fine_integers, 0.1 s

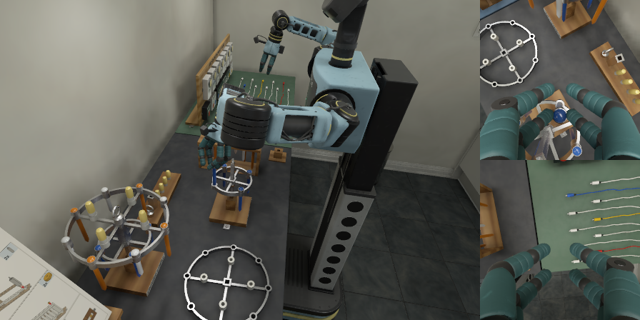R 302 -442 351, 20 -2 -98, -10 -100 0, 22, tips 18 -19 131, 19 19 131, -19 19 131, -19 -19 131. L 405 202 267, 21 36 -91, 86 -50 0, 13, tips 19 15 131, 19 -14 131, -19 -15 131, -19 16 131. Base. Camera 215 909 854, 11 -78 -61, -98 -17 4
30181,-44164,35119,31130,-1543,3109,2194,1835,-1879,13083,1857,1935,13118,-1857,1946,13105,-1857,-1883,13110,40523,20183,26700,-24942,-14319,-5505,1263,1857,1470,13082,1857,-1412,13080,-1857,-1534,13135,-1857,1565,13147,0,0,0

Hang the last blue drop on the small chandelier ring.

30194,-44124,35135,31133,-1541,3110,2206,1833,-1906,13084,1857,1916,13110,-1857,1916,13098,-1857,-1948,13112,40536,20179,22443,-24974,-14319,-5506,1303,1857,1427,13060,1857,-1415,13074,-1857,-510,12753,-1857,410,12745,-9,0,0
